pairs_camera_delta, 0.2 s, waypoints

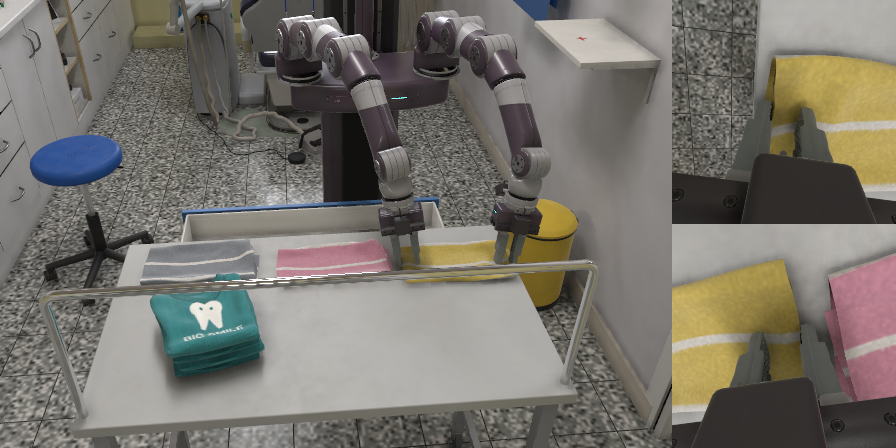R 160 77 1431, 19 91 38, -98 16 11, 29. L 377 77 1428, -13 91 38, -99 -11 -8, 23. Base. Camera 1696, -1 -82 -57

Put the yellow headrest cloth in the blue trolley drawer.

R: position x=+5 y=+3 z=+1 rotation rx=-0.2 ry=+1.7 rz=-2.5 grip=-6 | L: position x=-1 y=+1 z=+2 rotation rx=-0.1 ry=-1.1 rz=+1.7 grip=-3 | base forward=-1 left=+0 turn_left=+0.0
